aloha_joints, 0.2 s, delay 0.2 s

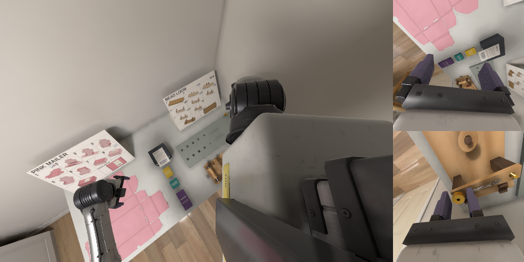R joints -14 48 -108 105 -30 -65 -87, -180 -247 112, 0 0 -100, 41 -91 0, 34. L joints 51 13 -69 87 51 -97 65, 497 4 328, 0 0 -100, 0 -100 0, 94. Torso joints 732. Base. Head -86 69. Camera 164 -56 975, 3 -36 -93, -100 -7 0
[0.886, 0.220, -1.202, 1.514, 0.890, -1.686, 1.126, 1.00, -0.250, 0.835, -1.882, 1.828, -0.529, -1.138, -1.521, 0.36, 0.732, 0.000, 0.000, 0.000, -1.502, 1.200]

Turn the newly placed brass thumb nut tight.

[0.885, 0.220, -1.202, 1.514, 0.890, -1.686, 1.126, 1.00, -0.102, 0.791, -2.091, 1.829, -0.493, -1.195, -2.172, 0.00, 0.732, 0.000, 0.000, 0.000, -1.502, 1.200]
